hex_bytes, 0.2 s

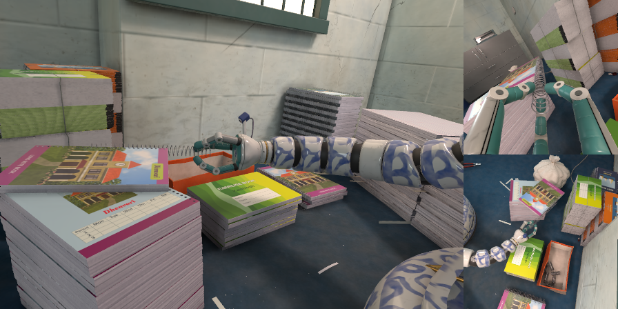R -58 237 691, -98 0 -20, -10 86 50, 20, tips 0 -19 146, 14 8 145, -16 10 146. Camera 480, 3 33 94, 100 -9 0

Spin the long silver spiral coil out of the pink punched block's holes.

8008008007EA8143C3F6E80080080080D8048047F180180B
